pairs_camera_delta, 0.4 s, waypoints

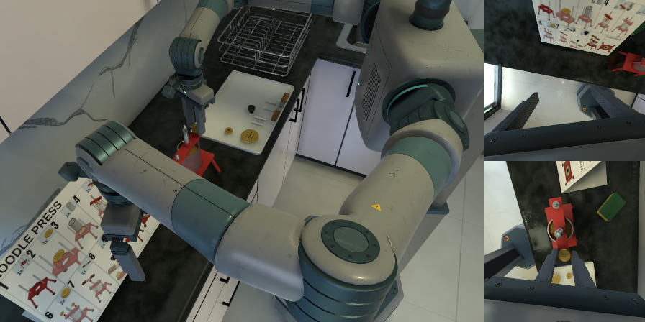R -137 -102 1142, 0 64 77, -74 -52 42, 34. L -184 152 731, 0 64 77, 6 -77 63, 128. Camera 1891, 0 -64 -77

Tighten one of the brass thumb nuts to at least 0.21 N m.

R: position x=+0 y=+0 z=+0 rotation rx=+0.1 ry=+2.8 rz=+3.2 grip=-34 | L: position x=+0 y=+0 z=+0
